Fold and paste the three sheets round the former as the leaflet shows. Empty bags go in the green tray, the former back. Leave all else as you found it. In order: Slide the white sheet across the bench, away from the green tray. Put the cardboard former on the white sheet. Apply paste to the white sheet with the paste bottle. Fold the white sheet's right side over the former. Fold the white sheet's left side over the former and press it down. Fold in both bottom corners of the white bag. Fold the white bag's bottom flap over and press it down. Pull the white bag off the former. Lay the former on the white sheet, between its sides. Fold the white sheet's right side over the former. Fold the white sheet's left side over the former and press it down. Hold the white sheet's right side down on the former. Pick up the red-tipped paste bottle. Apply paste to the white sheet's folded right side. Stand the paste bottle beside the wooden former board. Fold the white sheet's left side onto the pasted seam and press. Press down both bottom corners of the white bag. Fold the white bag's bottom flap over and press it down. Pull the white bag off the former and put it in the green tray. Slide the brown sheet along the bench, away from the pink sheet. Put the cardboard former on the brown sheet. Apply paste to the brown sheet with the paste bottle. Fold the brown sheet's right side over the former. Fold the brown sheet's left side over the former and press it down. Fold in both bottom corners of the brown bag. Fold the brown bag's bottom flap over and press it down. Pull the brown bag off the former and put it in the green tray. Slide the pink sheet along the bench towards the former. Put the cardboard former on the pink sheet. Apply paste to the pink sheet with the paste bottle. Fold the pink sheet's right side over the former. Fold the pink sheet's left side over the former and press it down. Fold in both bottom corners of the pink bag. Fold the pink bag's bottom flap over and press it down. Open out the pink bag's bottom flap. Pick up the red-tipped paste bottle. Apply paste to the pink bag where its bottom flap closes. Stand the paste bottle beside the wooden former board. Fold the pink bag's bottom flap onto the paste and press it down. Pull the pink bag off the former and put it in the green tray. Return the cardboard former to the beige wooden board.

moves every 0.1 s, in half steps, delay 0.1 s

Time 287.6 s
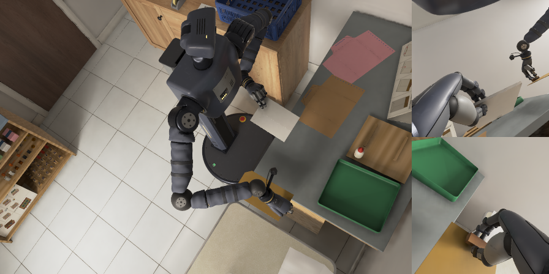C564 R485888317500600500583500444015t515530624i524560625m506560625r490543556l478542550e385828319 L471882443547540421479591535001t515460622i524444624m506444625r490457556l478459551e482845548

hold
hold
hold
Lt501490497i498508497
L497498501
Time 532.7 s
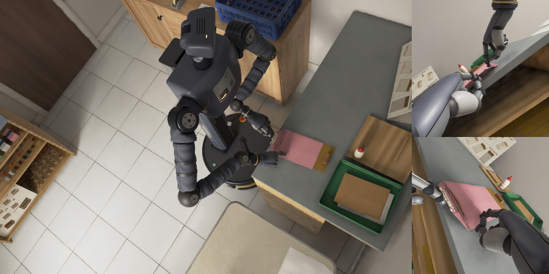C564 R477912380519598503598481512000t533578594i529611621m505540564r490538559l478537554e390838324 L473915418543582463437557553000t533422594i529390621m506460564r490463559l478462554e484868511

L530470486510500512500
Ri500494501 L532474485517500520500
L534482481521500524500
Ri499493502 L534492481523500525500e533492483
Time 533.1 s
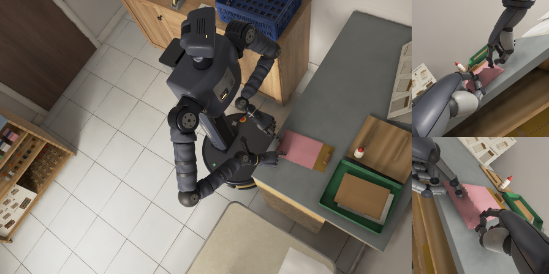C564 R477912380518598503598481512000t533578594i529610620m505540564r490538559l478537554e390838324 L480910415531591473430541559000t533422594i529390621m506460564r490463559l478462554e490866511

L528502485518500522500e530492481
Ri499493503 L522508487513500515500
L517512493507500508500
Ri499492503 L508516497
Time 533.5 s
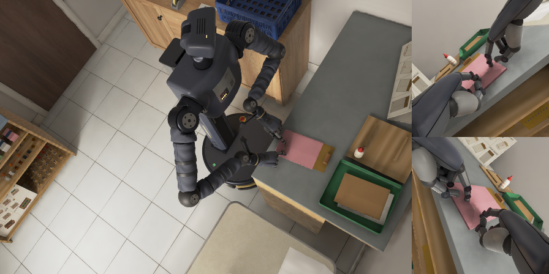C564 R478912380518598503598481512000t533578594i529610621m505540564r490538559l478537554e390838324 L484911412520596483426527562000t533422594i529390621m506460564r490463559l478462554e494865508

Ri499493503 L503520504
L499520506
L502520505
hold
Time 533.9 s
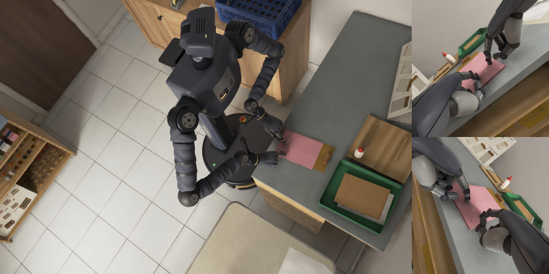C564 R477911380519598502598481512000t533578594i529610621m505540564r490538559l478537554e390838324 L484913413520596481427528562000t533422594i529385619m506460564r490463559l478462554e494865509

L504514502
hold
Li499506503
Li499507503
Li499508503
Li499509504
Li499509504
Li499510504
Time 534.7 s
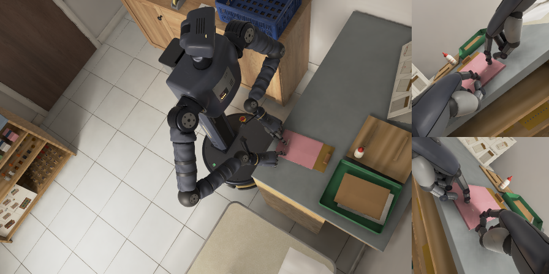C564 R477911380519598502598481511000t533578594i529610621m505540564r490538559l478537554e390838324 L484913413521596480427529562000t533422594i530387620m506460564r490463559l478462554e494865509

Ri500492502 Li498511504
Li498512504
Li498513505
hold
Li498513505
Li498514504
Li498513504
Li498514504
Li497514505
Li497515505
Ri499492503
hold
Li498516505
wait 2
Li497516504
hold
Li497517504
hold
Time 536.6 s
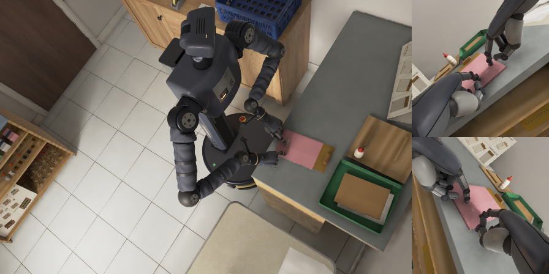C564 R477911380519598503598481512000t533578594i529610621m505540564r490538559l478537554e390838324 L485913412522596480427530562000t533422594i529389621m506460564r490463559l478462554e494865509

hold
hold
Li498517505
hold
hold
Li497517505
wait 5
Li497518505
L504510502
L510496494
L511482492
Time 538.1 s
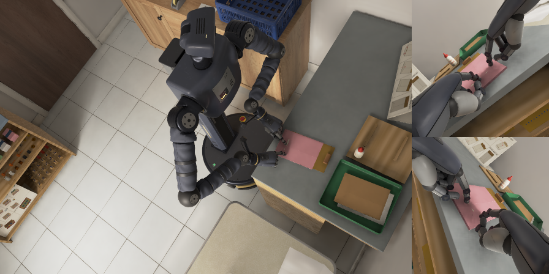C564 R477911380519598503598481512000t533578594i529610621m505540564r490538559l478537554e390838324 L485912412521596480427529562000t533422594i529391622m506460564r490463559l478462554e494865509

Ri500493503 L506470496i498514503
L514470507504504504500i499505501e524484505
L538482523504512504500i502490498e547464530
Ri499494502 L555492534506516505500i503484496e555448550
